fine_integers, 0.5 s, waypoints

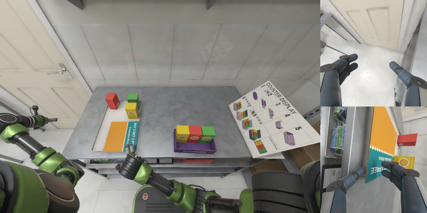R 356 178 880, 77 32 -56, 52 21 83, 37, tips 0 -29 146, 12 26 147, -12 25 147. L 502 715 981, 52 51 -69, 33 -86 -38, 72, tips 0 45 145, 12 -44 147, -12 -44 147. Base. Head 0 50. Camera 108 3 1590, 64 0 -77, 0 -100 0
35607,17797,87954,13324,19873,10549,3720,0,-2866,14586,1152,2580,14668,-1152,2548,14673,50213,71542,98069,-24964,-2677,-8462,7172,0,4503,14506,1151,-4386,14673,-1152,-4371,14654,0,0,0,-4,8798

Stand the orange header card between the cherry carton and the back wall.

36578,18218,89963,12972,19344,11103,3568,0,-2609,14492,1152,2613,14675,-1151,2583,14681,50258,71547,98031,-24958,-2656,-8469,7245,0,4527,14506,1152,-4446,14670,-1151,-4430,14651,13,37,4,-11,8796
